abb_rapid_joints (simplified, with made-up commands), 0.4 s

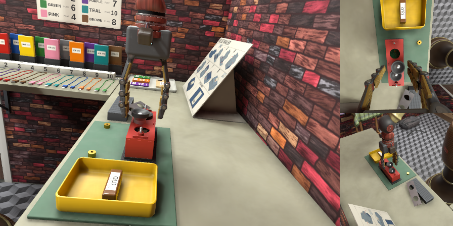R joints -12 33 26 76 0 44 -98, 676 143 99, 0 0 -100, -93 -36 0, 70. Torso joints 251. Camera 884 -328 286, -27 90 -35, 94 33 12
MoveAbsJ [-12.4,33.3,26.3,76.0,-0.2,44.1,-98.4], v10, fine, tool0;
g_MoveTo 69.8;
Set_torso [250.7];

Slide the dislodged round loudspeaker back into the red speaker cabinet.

MoveAbsJ [-12.1,32.5,26.3,76.6,-0.2,44.5,-98.8], v20, fine, tool0;
